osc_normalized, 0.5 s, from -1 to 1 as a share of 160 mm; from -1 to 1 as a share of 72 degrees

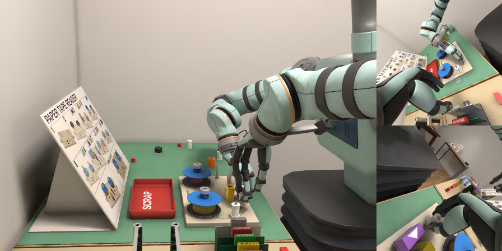R 314 -29 46, 0 4 -100, -26 96 4, 11, tips 13 27 104, 20 52 105, 6 50 105. L 352 171 172, 0 0 -100, -35 94 0, 33, tips 13 -17 104, 18 -62 105, 3 -62 105. Base. Camera 530 802 438, -9 -97 -25, -100 8 3

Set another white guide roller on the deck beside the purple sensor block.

[0.002, 0.000, -0.021, 0.000, 0.000, 0.000, 0.46, -0.001, -0.040, 0.004, 0.001, 0.032, 0.003, 0.000, 0.042, 0.003, 0.000, 0.000, 0.000, 0.000, 0.000, 0.000, 0.18, 0.000, 0.000, 0.000, 0.000, 0.000, 0.000, 0.000, 0.000, 0.000, 0.000, 0.000, 0.000]
